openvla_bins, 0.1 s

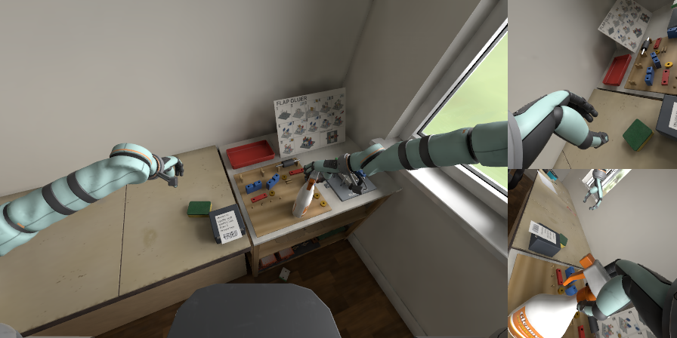R 207 33 673, -16 51 84, -90 -43 9, 25, tips 13 19 104, 17 55 105, 3 58 105. L -240 31 599, 0 64 76, -9 76 -64, 30, tips 13 -18 105, 17 -61 105, 3 -61 105. Base. Head 0 48. Camera 1480, 0 -64 -77

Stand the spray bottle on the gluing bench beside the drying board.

128 129 129 128 128 128 32 127 118 133 128 133 130 128 132 130 128 128 128 128 128 128 94 128 128 128 128 128 128 128 128 128 128 128 128 128 128
